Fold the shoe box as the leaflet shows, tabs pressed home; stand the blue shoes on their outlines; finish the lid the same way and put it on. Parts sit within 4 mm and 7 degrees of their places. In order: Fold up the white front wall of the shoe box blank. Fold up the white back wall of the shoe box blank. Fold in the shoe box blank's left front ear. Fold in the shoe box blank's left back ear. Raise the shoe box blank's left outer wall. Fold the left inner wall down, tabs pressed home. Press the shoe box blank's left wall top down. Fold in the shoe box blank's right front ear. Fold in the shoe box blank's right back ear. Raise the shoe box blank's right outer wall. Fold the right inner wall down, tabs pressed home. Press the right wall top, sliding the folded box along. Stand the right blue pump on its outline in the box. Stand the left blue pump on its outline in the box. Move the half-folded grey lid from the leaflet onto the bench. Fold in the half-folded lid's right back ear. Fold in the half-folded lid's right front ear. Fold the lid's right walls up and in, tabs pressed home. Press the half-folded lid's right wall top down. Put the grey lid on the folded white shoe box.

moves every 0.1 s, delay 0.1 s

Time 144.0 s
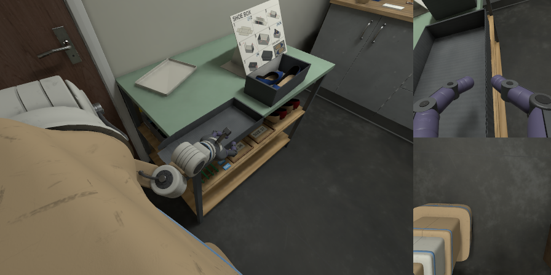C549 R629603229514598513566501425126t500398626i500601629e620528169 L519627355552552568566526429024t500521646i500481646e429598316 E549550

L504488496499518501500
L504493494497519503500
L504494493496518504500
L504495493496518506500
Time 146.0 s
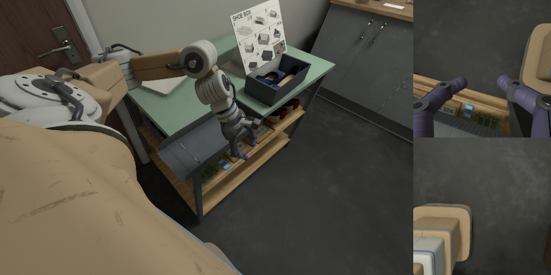C549 R629603229514598513566500425126t500398626i500601629e620527168 L533618336547587486444517419036t500527646i500474646e448560353 E549550

R497500501 L500499482504517508500e530486504
R484506513499500501500e501494520 L499499482505517507500e529486502
R470512526497500503500e501487538 L497500481505517507500e528487501
R463515533497500503500e498483550 L495500480506517506500e527486500
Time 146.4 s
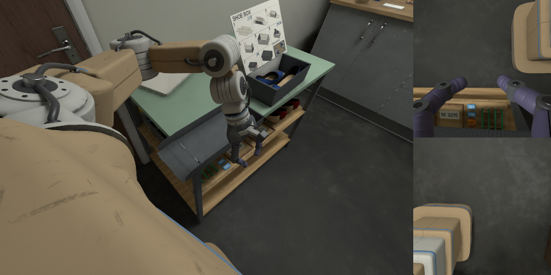C549 R626604231514598513566500425126t500398626i500601629e620527171 L533618329533593483424515437036t500527646i500474646e459554356 E549550

R462516533497500503500e495485552 L494501480506517506500e527487499
R463515531497500503500e493494551 L492501479506517505500e527487497
R463516532497500504500e491504551 L490501477507518505500e526486496
R464516532497500504500 L489501477508517505500e527485495
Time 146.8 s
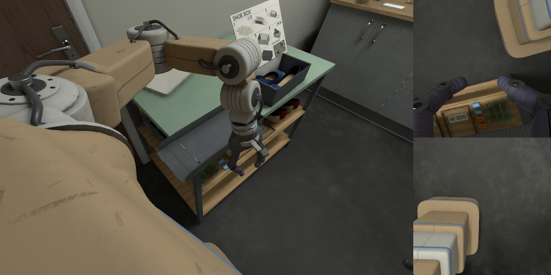C549 R611611245510599507566499425126t500398626i500601629e618521192 L530619320520597484410512459036t500527646i500474646e470548355 E549550

R463516532497500503500 L487502476508517504500e527481494
R463516532498500503500 L484502475507517504500e527480492
R463516532498500503500 L482502475507517503500e529480489
R464516531498500503500 L480503473508517503500e532478486
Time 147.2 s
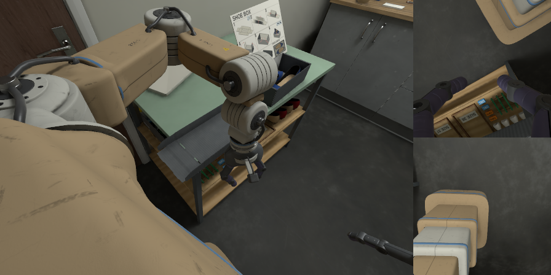C550 R596619258505600502566498425126t500398626i500601629e612526213 L525621311512599492402510484036t500527646i500474646e481541352 E549550

R465515530498500503500 L478503474508516502500e534479482
R479508518499500502500 L486501484505510501500e521489488
R491503506 L494500493e507496496
hold
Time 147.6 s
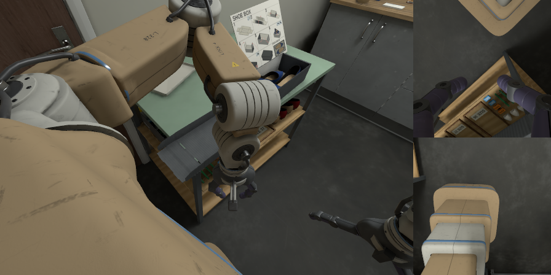C550 R582624270501600498566498424126t500398626i500601629e602531227 L517622302508600500401508506036t500527646i500474646e494533346 E549550

hold
hold
hold
R501498498 L500498498
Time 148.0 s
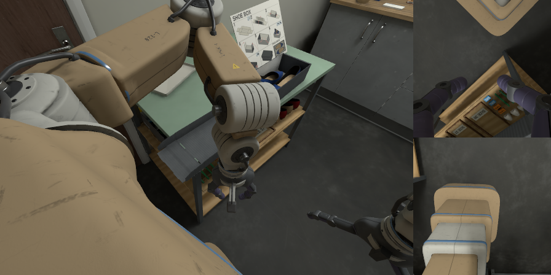C550 R582625270501600499566498424126t500398626i500601629e602531227 L517622302508600500401508507036t500527646i500474646e494533346 E549550

L500498497
hold
hold
hold
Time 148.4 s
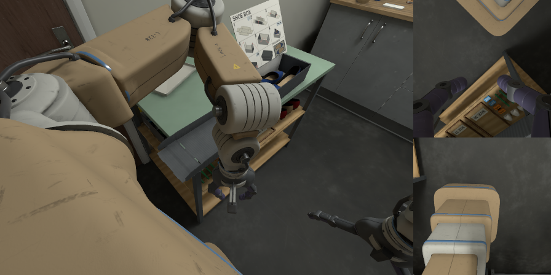C549 R583625270501600499566499424126t500398626i500601629e602531227 L517622301508600500401508507036t500527646i500474646e494533346 E549550

B501500502
B502498506
B505496513
B507494520
B510492527
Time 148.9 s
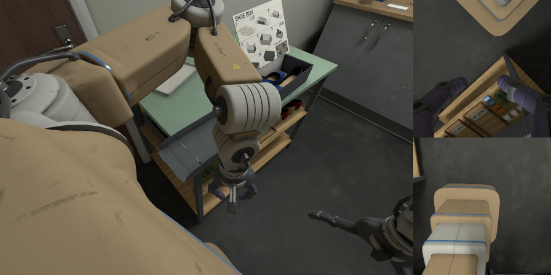C549 R583625270501600499566498424126t500398626i500601629e603531227 L518622301508600500401508507036t500527646i500474646e495533346 E549550

B513490534
B516489540
L500499499 B518488547
B520486553
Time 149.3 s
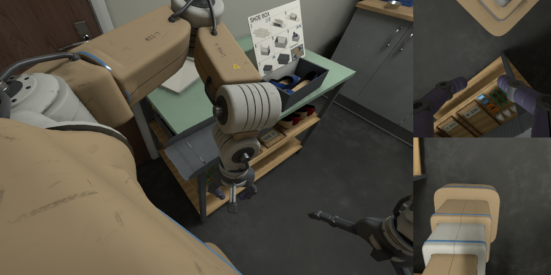C549 R583625270501600499566499424126t500398626i500601629e603531227 L518622301508600500401508507036t500527646i500474646e494533346 E549550

B522484558
B525482563
B527481569
L500499499500500501500 B529480574
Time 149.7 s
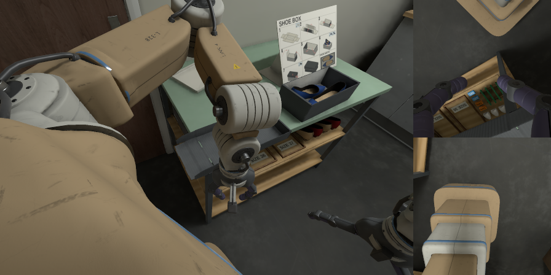C549 R583625270501600499566498424126t500398626i500601629e603531227 L518622301508600500401508507036t500527646i500474646e495533346 E549550

B530480577
B531479580
B533478583
B533478583
